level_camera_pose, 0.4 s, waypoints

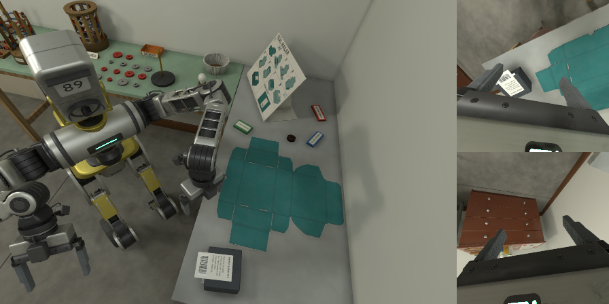R -359 672 124, 18 79 -59, 96 0 29, 110. L -30 676 343, 0 100 0, 75 0 66, 110. Base. Camera 907, 6 79 61, 100 -7 0
R410668281518579441596500529110 L493669336500600500575500566110 B500500500

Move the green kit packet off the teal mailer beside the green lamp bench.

L492669336500600500575500566110 B514500507
